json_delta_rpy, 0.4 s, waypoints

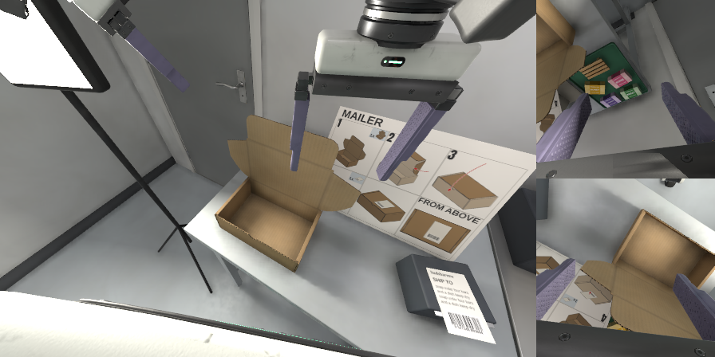R 365 -68 1168, 0 0 -100, 0 100 0, 128. L 551 292 1216, 37 -34 -86, 68 73 0, 92. Base. Head 9 49. Camera 146 13 1369, 65 10 -75, 15 -99 0

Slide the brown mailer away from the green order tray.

{"right": {"position": {"x": 1.1, "y": -2.2, "z": -0.7}, "rotation": {"roll": 0.1, "pitch": 0.0, "yaw": 0.0}}, "left": {"position": {"x": 2.1, "y": -3.6, "z": 0.1}, "rotation": {"roll": 0.1, "pitch": 0.0, "yaw": 0.0}}, "base": {"forward": 0.2, "left": 0.0, "turn_left": -9.3}}
